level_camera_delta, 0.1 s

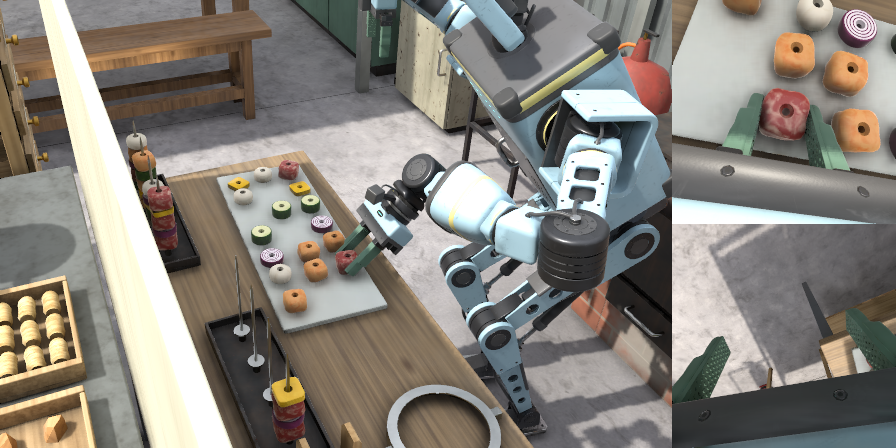R 108 612 1542, 0 100 0, 20 0 -98, 110. L 39 817 1001, -66 70 -26, -37 0 93, 38. Base. Camera 848, 1 59 81, 100 -2 0

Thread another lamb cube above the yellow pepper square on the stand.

L500496500500500500498 B500500500
